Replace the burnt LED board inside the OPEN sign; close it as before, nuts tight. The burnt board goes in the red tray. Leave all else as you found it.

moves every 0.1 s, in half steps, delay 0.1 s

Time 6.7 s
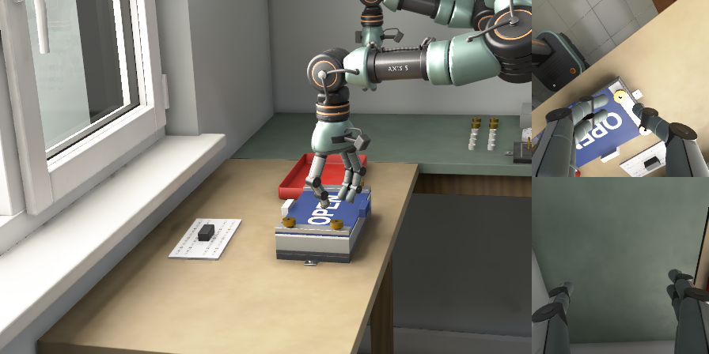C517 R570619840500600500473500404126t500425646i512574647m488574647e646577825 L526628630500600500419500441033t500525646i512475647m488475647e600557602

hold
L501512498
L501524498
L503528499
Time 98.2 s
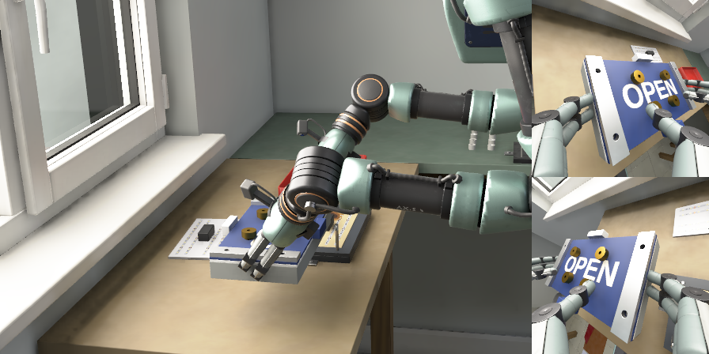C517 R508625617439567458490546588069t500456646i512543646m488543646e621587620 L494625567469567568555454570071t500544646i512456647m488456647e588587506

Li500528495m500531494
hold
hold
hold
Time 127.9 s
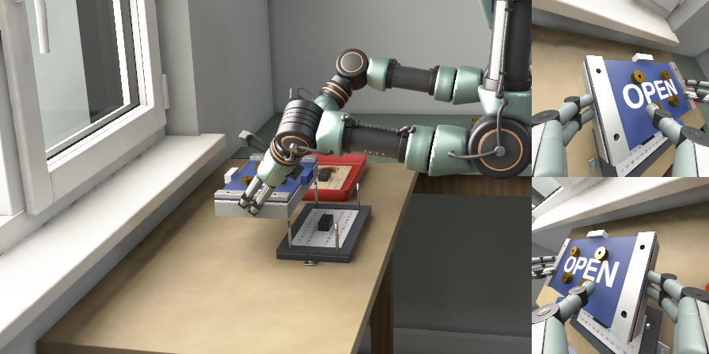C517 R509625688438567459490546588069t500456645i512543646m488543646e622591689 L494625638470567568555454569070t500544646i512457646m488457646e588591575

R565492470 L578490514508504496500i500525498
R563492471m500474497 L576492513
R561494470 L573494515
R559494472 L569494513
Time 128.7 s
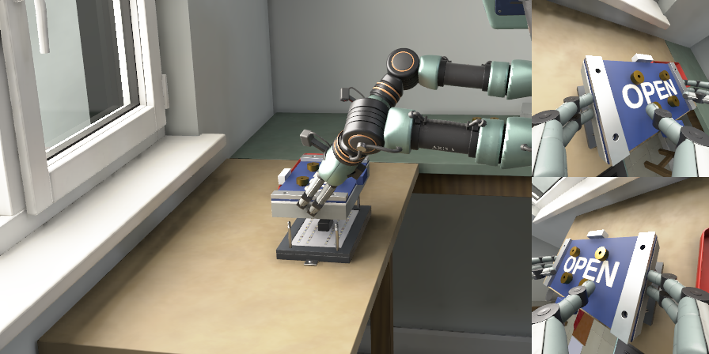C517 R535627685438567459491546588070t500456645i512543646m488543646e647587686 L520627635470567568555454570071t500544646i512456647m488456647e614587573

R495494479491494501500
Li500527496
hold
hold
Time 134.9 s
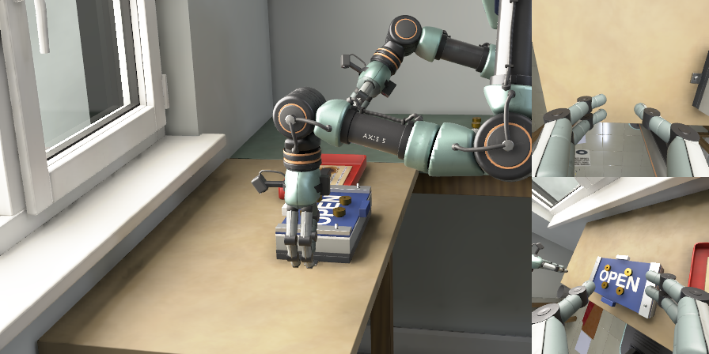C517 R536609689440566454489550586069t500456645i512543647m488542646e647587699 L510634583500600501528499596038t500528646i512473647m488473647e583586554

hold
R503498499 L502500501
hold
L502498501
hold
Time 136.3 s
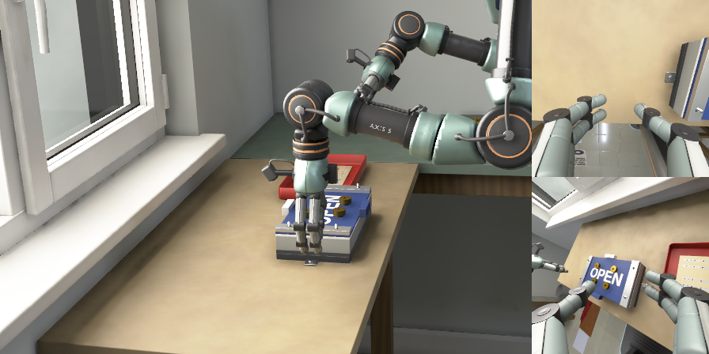C517 R541609706440566454489550586069t500456645i512543647m488542646e652587718 L515635601500600500528500596038t500528646i512473647m488473647e589586573

B500435500
B500434500
B501433500
B501436500
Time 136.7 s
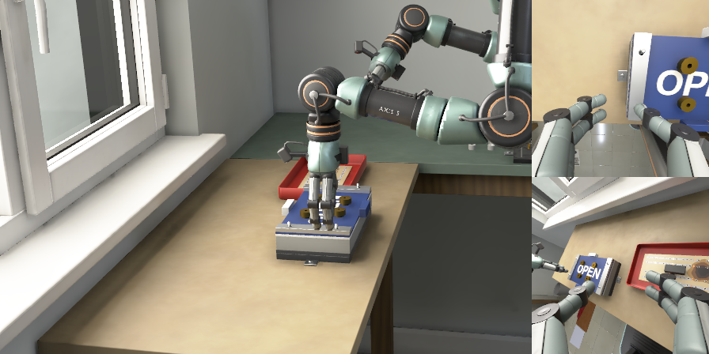C517 R548609733440566455489550586069t500456645i512543647m488542646e659587744 L522635627500600501528500596038t500528646i512473647m488473647e596586600

B500440500
B500445500
B500453500
B500460500
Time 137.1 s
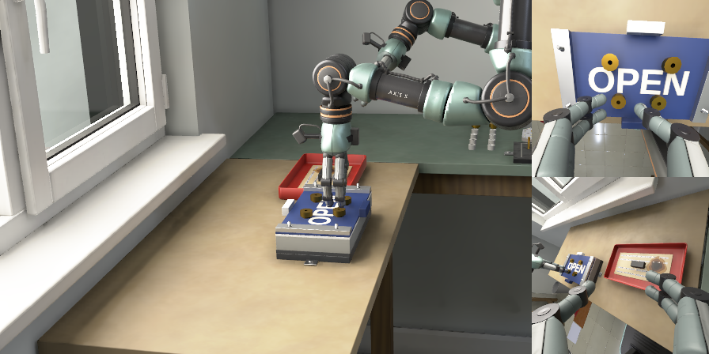C517 R556609760440566454489550586069t500456645i512543647m488542646e667587770 L530634654500600500528500596038t500528646i512473647m488473647e603586626

L500500494 B500468500
B500479500
B500490500
hold
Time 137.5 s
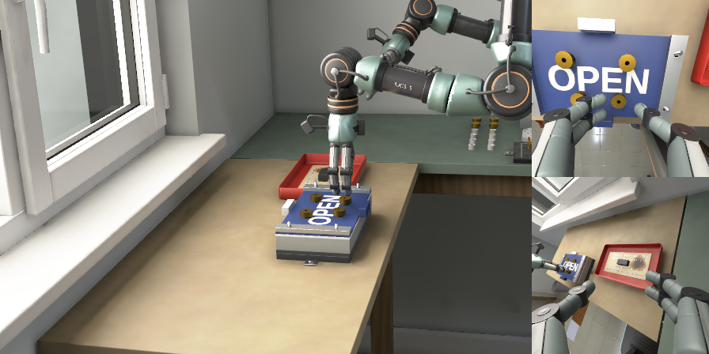C517 R560609774440565454489550586069t500456645i512543647m488542646e671587784 L534634669499600500528500596038t500528646i512473647m488473647e607586640

hold
hold
hold
hold
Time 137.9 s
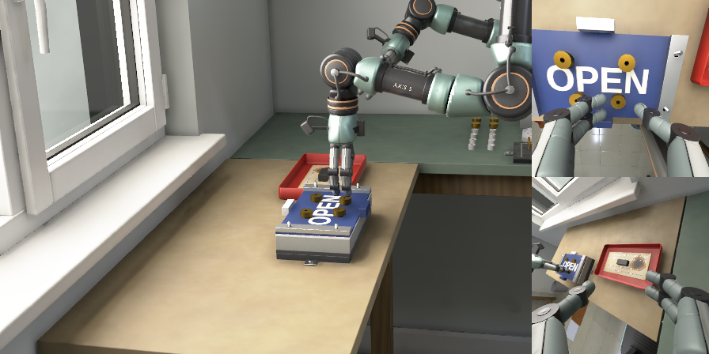C517 R559609773440566455489550586069t500456645i512543647m488542646e671587784 L533635667500600501528500596038t500528646i512473647m488473647e607586640

hold
hold
hold
L501500498t500499500i500501500m500501500
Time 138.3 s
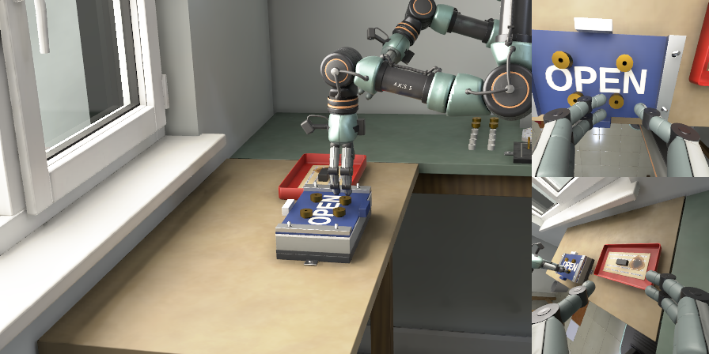C517 R560609774440566454489550586069t500456645i512543647m488542646e671587784 L534634668500600500528500596038t500528646i512473647m488473647e607586640

L503512497t500495500i500505500m500505500
L504524495
L504526495t500495500i500505500m500505500
L501522498t500495500i500505500m500505500
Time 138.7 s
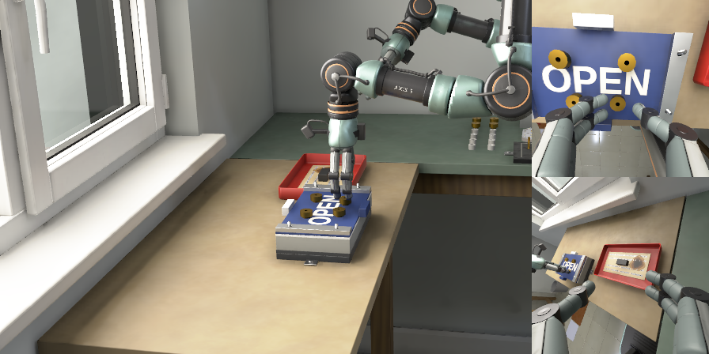C517 R560609773440566454489550586069t500456645i512543647m488542646e671587784 L534637668500600500528500596031t500525646i512476647m488476647e608586640

L503514499t500495500i500505500m500505500
Lt500495500i500505500m500505500
L502500501500498500500t500495500i500505500m500505500
Lt500495500i500505500m500505500
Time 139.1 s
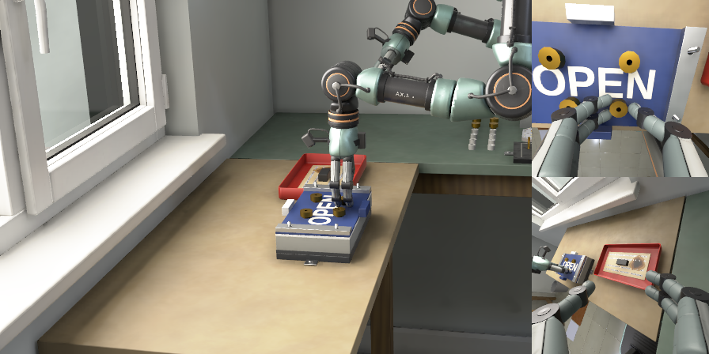C517 R560609774440566454489550586069t500456645i512543647m488542646e671587784 L534641667500600500528500596020t500519646i512481647m488482647e609587641

L502498501500498500500t500499500i500501500m500501500
L503498499500496500500t500495497i500504498m500504498
L503500499500496500500t500490496i500507497m500507497
L502496501t500486494i500510496m500510496
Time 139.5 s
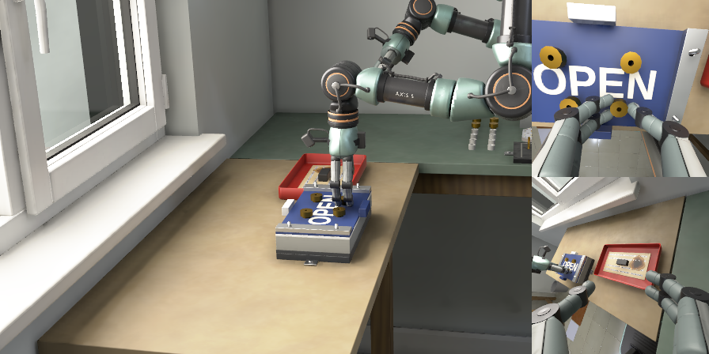C517 R560609774440566454489550586069t500456645i512543647m488542646e671587784 L534641667500600500526500597017t500517645i512483647m488483647e609587641

L502478501500498500500
L503462503500496500500
L510466520500486500500
L519480543500472500500i500510496
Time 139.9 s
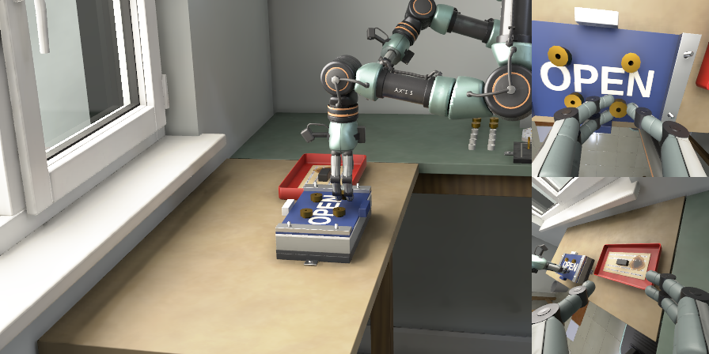C517 R560609773440566454489550586069t500456645i512543647m488542646e671587784 L534637668500600500524500597015t500516645i512484646m488484646e608586640

L527490562500466500500
L532496572500466500500
L530502565500466500500
L524506553500468500500
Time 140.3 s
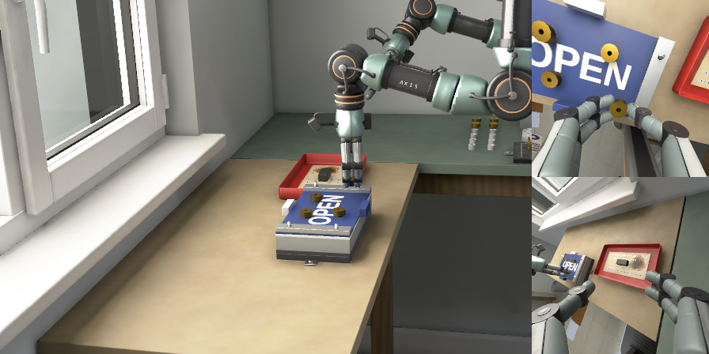C517 R560609773440566454489550586069t500456645i512543647m488542646e671587784 L539635679500600500501500600015t500516645i512484646m488484646e613590654

L514506528500480500500
hold
hold
L501498498500500500500
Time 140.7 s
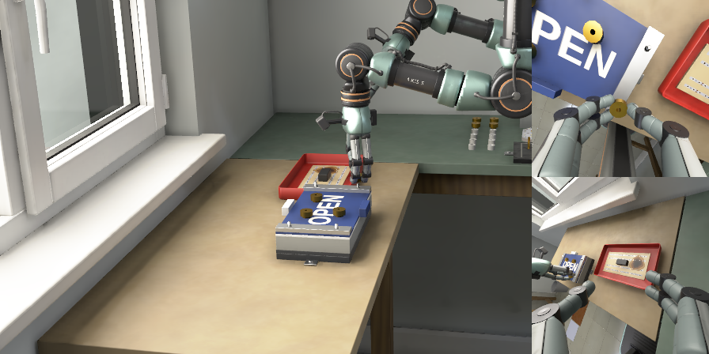C517 R560609774440566454489550586069t500456645i512543647m488542646e671587784 L542636687500600500486500599015t500516645i512484646m488484646e617591665

L503498499
hold
L502500501
L503504499
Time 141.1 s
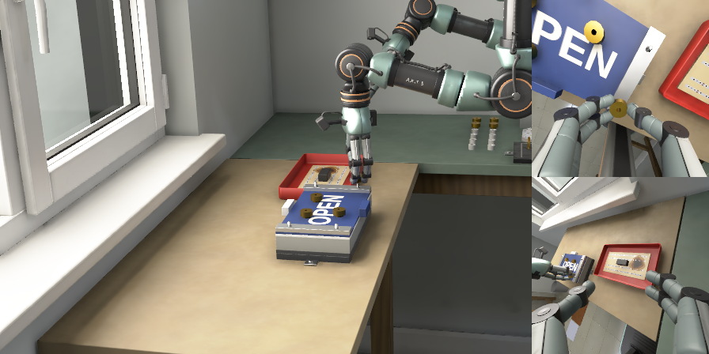C517 R560609774440566454489550586069t500456645i512543647m488542646e671587784 L542636687500600500486500599015t500516645i512484646m488484646e617591665

L503506499
L503508499500510500500
L503506499500548500500
L503504499499580502500
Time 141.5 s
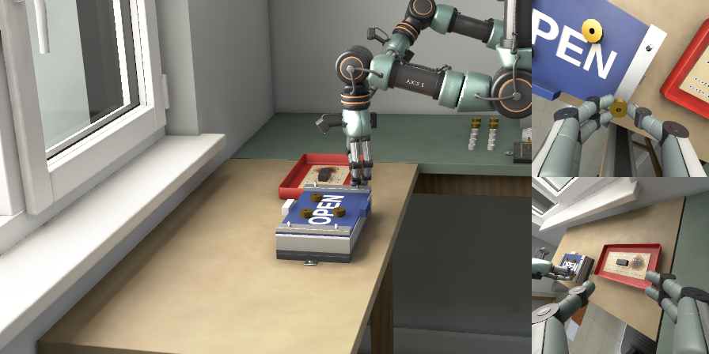C517 R560609774440566454489550586069t500456645i512543647m488542646e671587784 L542637686500600500488500599015t500516645i512484646m488484646e617591664

L503502499499560502500
L502498501500520500500
L500498500
hold
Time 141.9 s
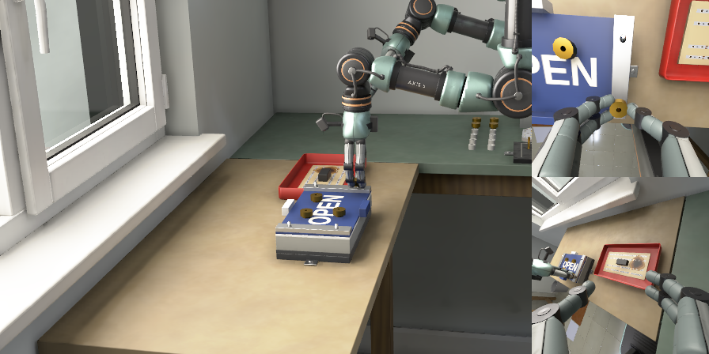C517 R560609774440566454489550586069t500456645i512543647m488542646e671587784 L542638686500600500527500596015t500516645i512484646m488484646e618591665

Lt500491497i500507498m500508498
L500500500500502500500t500497499i500502499m500503499
L500500500500504500500t500501500i500499500m500499500
Lt500502500i500498500m500498500
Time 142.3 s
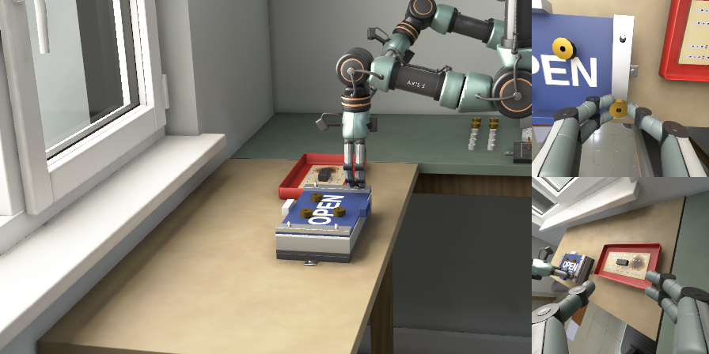C517 R560609774440566454489550586069t500456645i512543647m488542646e671587784 L542638686500600500527500596016t500517645i512484646m488484646e617591665

L496498501500502500500t500503500i500497500m500497500
L466496505500500500500t500503500i500497500m500497500
L440494507500496500500i500498500
L464496494m500499500
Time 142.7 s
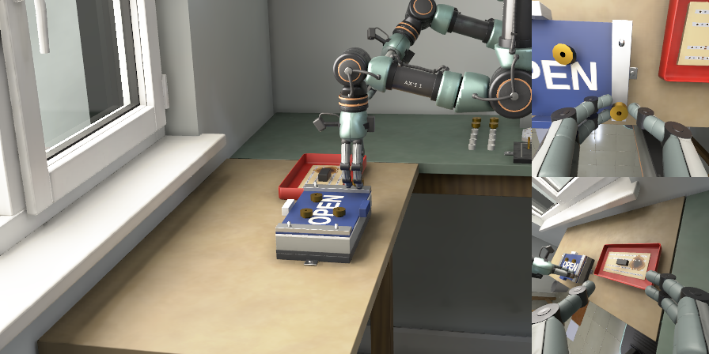C517 R560609774440566454489550586069t500456645i512543647m488542646e671587784 L539638687500600500529500596022t500520645i512481646m488480647e614591665

L512498472t500501500i500499500m500499500
L558498461t500501500
L584498466501500503500
L592502492t500498499i500499500
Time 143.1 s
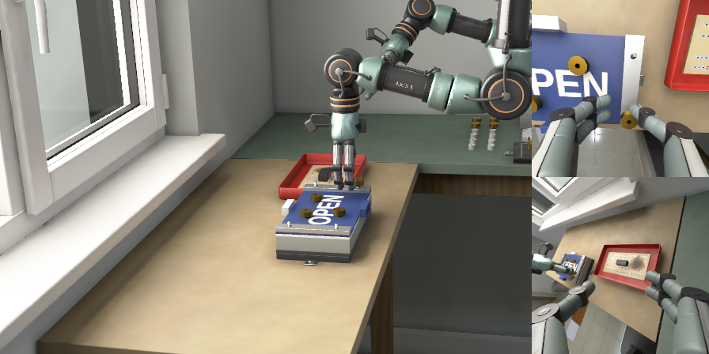C517 R559609774440566454489550586069t500456645i512543647m488542646e671587784 L538637684499600500527500596028t500524646i512479646m488479647e614591660

L565498520t500491498
L512498540t500497499
L460500541t500499500
L427502538
